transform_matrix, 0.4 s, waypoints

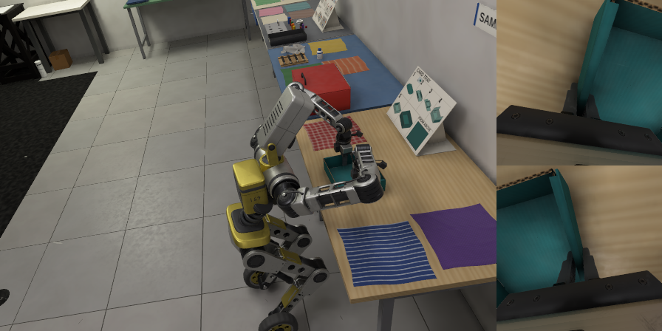R 396 -101 834, 1 4 -100, -10 -99 -4, 14. L 417 125 819, 1 0 -100, -9 -100 0, 9. Base. Camera -216 -1299 2006, 9 80 -59, 96 -22 -15
right matrix: 0.995 -0.096 0.009 0.396 -0.097 -0.995 0.037 -0.101 0.005 -0.038 -0.999 0.834; gripper: 0.014
left matrix: 0.995 -0.095 0.005 0.417 -0.095 -0.996 -0.003 0.125 0.005 0.002 -1.000 0.819; gripper: 0.009
base: 0.000 0.000 0.000

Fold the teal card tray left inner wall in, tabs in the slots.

right matrix: 0.996 -0.089 0.006 0.395 -0.090 -0.994 0.065 -0.104 0.000 -0.065 -0.998 0.837; gripper: 0.005
left matrix: 0.995 -0.096 0.001 0.416 -0.096 -0.995 -0.003 0.125 0.001 0.003 -1.000 0.816; gripper: 0.000
